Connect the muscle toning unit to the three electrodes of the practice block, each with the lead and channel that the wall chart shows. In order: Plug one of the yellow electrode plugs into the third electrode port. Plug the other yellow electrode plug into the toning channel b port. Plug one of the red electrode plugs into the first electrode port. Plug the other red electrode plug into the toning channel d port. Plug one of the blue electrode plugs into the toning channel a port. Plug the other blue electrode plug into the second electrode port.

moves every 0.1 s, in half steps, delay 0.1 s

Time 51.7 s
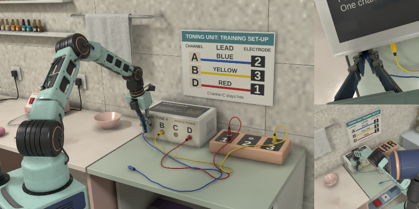C519 R481671669515596523583500445011e426562590

hold
hold
R498502499499500502516
hold
R498500499
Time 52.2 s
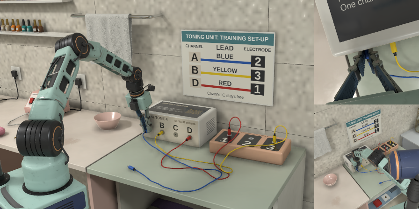C519 R481671669515596523583500445017e426562590

hold
hold
hold
R501494498
R499484497
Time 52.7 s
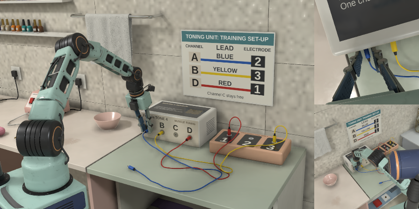C519 R481671669515596523583500445028e426562589

R496470489500502500500
R493458481500506504500
R491454465502514514520
R492464444504524526500
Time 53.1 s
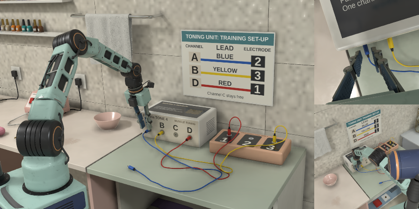C519 R479663666513596523581503442028e425556584

R493478427501536536500
R492488415501542542500
R492496411499544546500
R493498409495546546500
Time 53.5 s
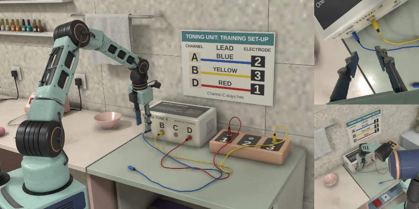C519 R477659649493597524559523422048e433547574

R490500410492546547500e533488471
R490502410489544548500
R490504410486542546500
R493508409483542547500
